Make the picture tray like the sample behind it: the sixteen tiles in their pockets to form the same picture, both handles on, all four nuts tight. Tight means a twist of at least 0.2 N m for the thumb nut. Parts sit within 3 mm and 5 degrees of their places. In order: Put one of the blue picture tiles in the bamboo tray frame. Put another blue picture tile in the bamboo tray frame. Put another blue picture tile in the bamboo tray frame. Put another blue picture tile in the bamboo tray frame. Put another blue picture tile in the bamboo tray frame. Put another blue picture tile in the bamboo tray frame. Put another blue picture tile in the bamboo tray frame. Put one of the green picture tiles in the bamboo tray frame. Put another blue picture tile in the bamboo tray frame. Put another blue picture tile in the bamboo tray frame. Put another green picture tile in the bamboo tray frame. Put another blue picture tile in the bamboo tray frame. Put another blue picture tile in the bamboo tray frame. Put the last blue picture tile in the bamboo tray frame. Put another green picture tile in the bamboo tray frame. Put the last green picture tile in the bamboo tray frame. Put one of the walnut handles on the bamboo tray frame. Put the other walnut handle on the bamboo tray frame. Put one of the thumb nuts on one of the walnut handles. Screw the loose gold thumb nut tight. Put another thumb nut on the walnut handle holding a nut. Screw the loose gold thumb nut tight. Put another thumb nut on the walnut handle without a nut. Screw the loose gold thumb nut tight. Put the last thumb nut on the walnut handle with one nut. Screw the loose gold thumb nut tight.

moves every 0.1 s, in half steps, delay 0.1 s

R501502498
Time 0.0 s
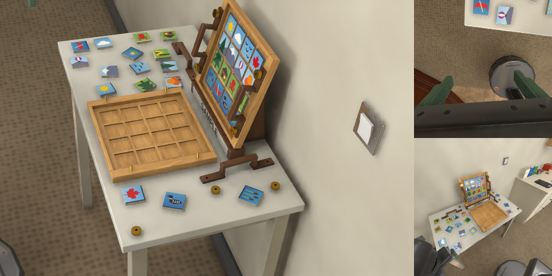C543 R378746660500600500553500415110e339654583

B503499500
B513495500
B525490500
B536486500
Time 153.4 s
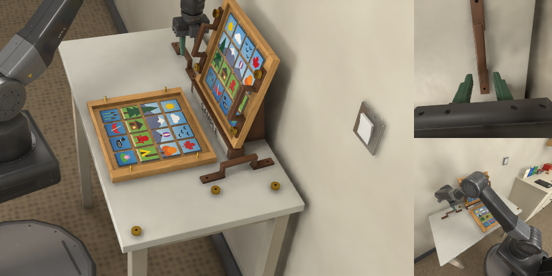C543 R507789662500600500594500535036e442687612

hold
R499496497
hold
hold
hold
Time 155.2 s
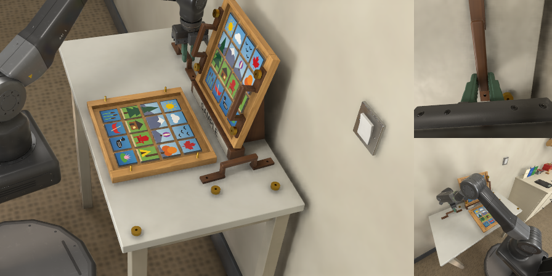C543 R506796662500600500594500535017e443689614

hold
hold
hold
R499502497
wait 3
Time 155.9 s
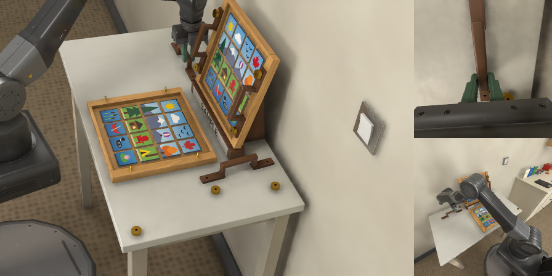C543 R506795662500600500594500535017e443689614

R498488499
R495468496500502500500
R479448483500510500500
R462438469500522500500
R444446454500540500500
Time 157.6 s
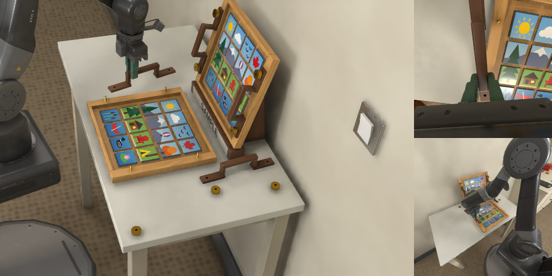C543 R463780613501600500551500414017e413651579

R487520485500520500500
R497516496
hold
R500504500500500500500
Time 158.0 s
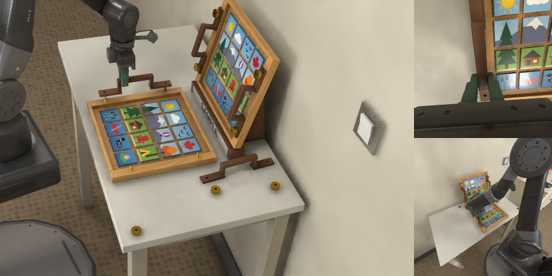C543 R459782608501600500534500406017e412650578

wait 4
R500504500
hold
R500504500
hold
R500504500
R500506500
R500510500
R499514497499500497500
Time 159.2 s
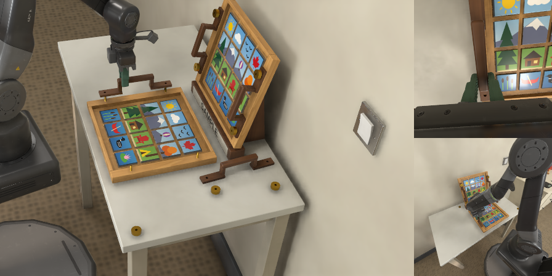C543 R459783608501600500534500406017e412650578

R499514497
R500512500
R500510500500498500500
R499508502
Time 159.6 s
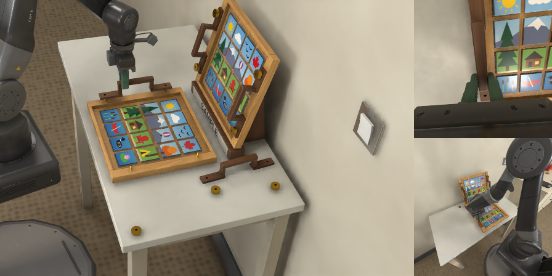C543 R459785608502600500534499406017e413651580

R499508502499496502500
R499508502499494502500
hold
R500506500502500501500
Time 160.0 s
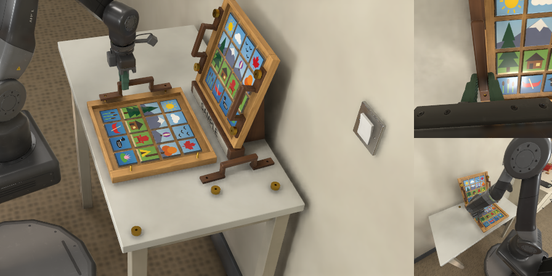C543 R459786608502600499536499407017e414652581

R500508500501502503500
R501510498499504502500
R501514498
R498518499500500500500
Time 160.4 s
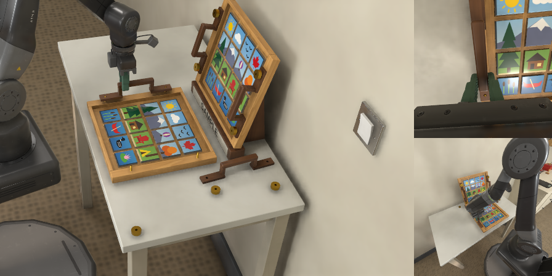C543 R459787608500600499535499406017e415652581

R498516499
R500512500
hold
R501506498500500500500
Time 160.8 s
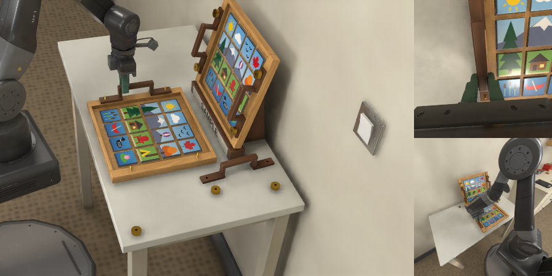C543 R459789608500600499535499406017e416653583

hold
hold
R498506499500500500515
hold
hold
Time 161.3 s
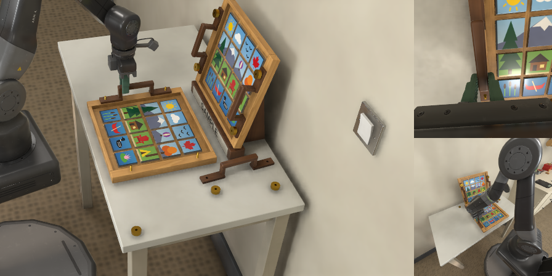C543 R459789608500600500535500406017e416653583

hold
hold
hold
R500500500
R500484500
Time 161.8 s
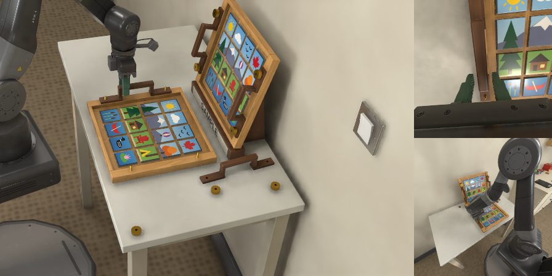C543 R459789608500600500535500406032e416653583

R504462497500500500504
R512444488501500498500
R525440474502498496500
R548458454503498495500
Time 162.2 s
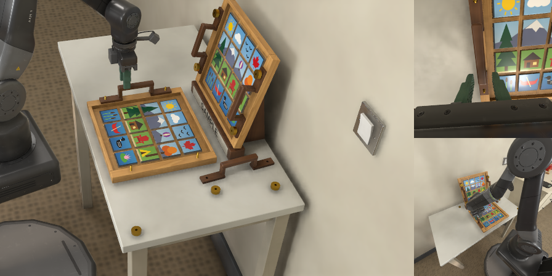C543 R461781607500600500535500406032e412650577

R568480439503498493500
R579496431503498493500
R579502427502498492500
R579504427502498490500
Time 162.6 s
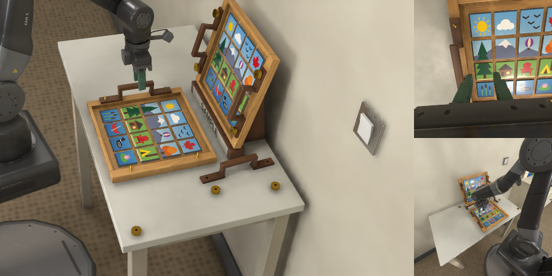C543 R474774595505600503536501407036e414648569

R578504429502496490500
R579506427502496490500
R581506428502498490500
R580504429502498490500
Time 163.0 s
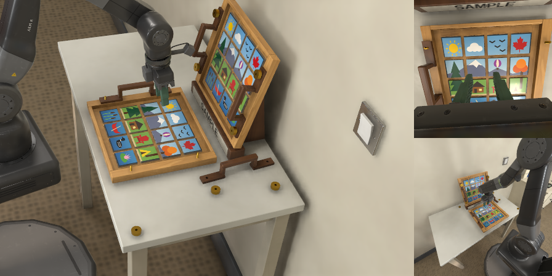C543 R492774579511599506539501408036e422650564

R580504429502498490500
R579504427502498490500
R578504429502496490500
R578504429502498492500
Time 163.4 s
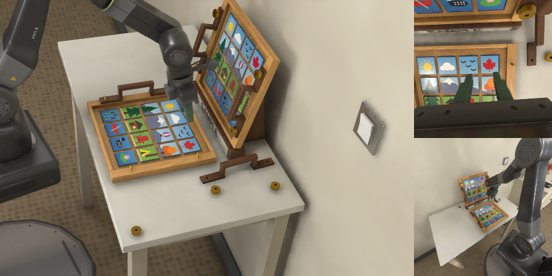C543 R510774563518598509540501409036e432653558

R578506429503498493500
R575516429503498495500
R569530433
R555550449
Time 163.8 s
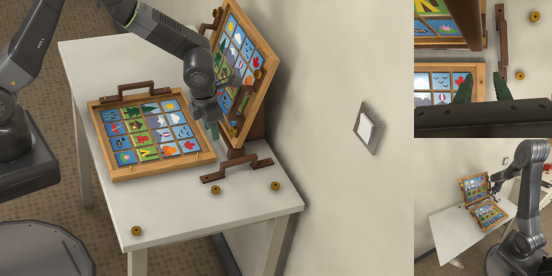C543 R527775547522597511542501409036e444659551

R537560464
R517554484
R504538495
R499520502
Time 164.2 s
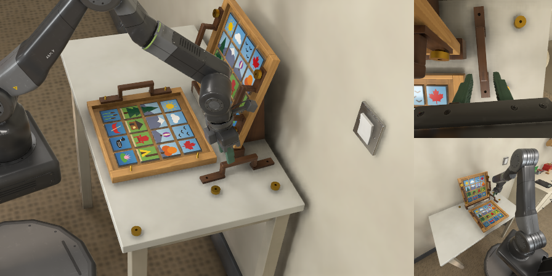C543 R536786538522597511542501409036e455668547

R497508501
hold
hold
hold
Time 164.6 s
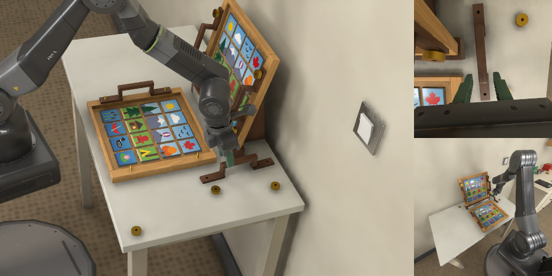C543 R536788539523597511542500409036e457669547

hold
hold
R497502501
hold
R497504501
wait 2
R505526504
R508546506
R507540503
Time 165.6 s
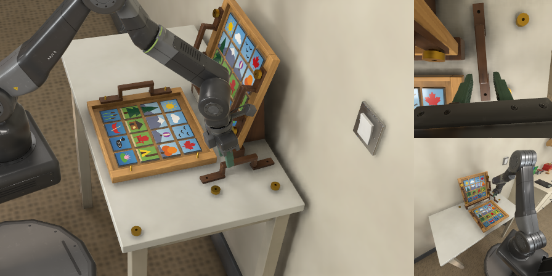C543 R537790539523597511542500409036e458670547

R504520502
hold
hold
R498502499501500498473
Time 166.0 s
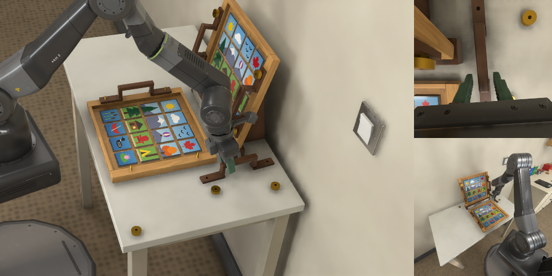C543 R538796540523597511542500409036e461673548

hold
hold
hold
hold
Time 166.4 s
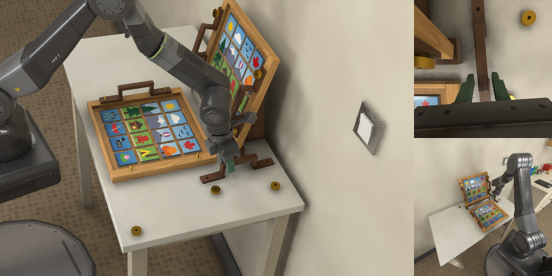C543 R538795539523597511542500409020e461673547

hold
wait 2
R497486501
R492468498
R472448493
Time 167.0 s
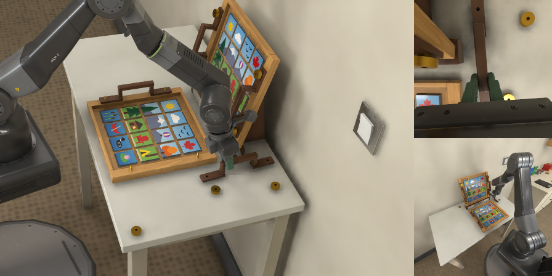C543 R538793539523597511542500409017e460672547

R446438488500502500500
R420448482500504500500
R404468479500506500500
R396486477500506500500
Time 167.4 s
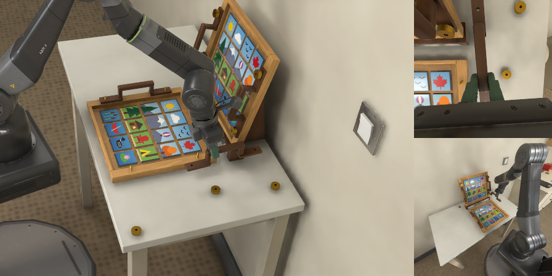C543 R524781536524596511540500409017e448662546

R392498480500504500500
R391504486500504500500
R393504492500506500500
R405504508500506500500
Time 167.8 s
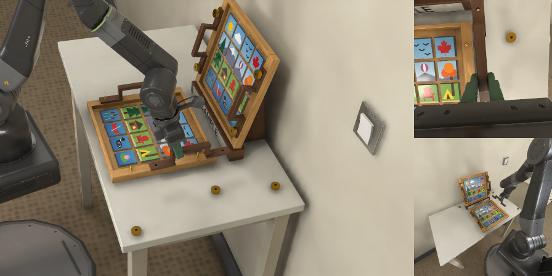C543 R500780532525596510537500407017e432652544

R424506526499504502500
R455514525499502502500
R482520514500502500500
R496516505
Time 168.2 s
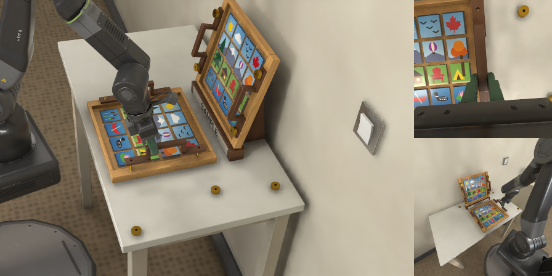C543 R487781536525596509534500406017e422648546

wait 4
R500504500
R502504501
hold
R500504500
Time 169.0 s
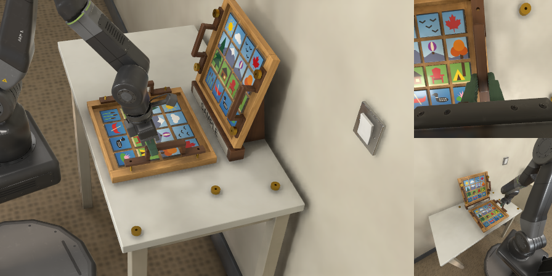C543 R487782536525596509534500406017e423649546

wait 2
R498510499
R498514499501500498500
R498516499
R498514499
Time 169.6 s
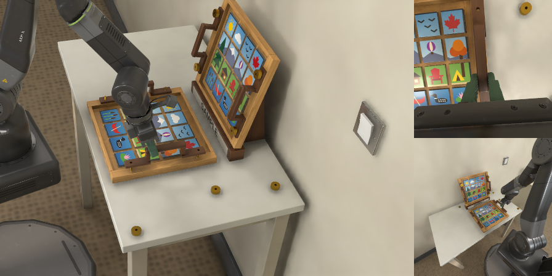C543 R487784536526596509534500406017e424649546

R500510500
R499508502499498502500
R498508504499494502500
R498508504499494502500
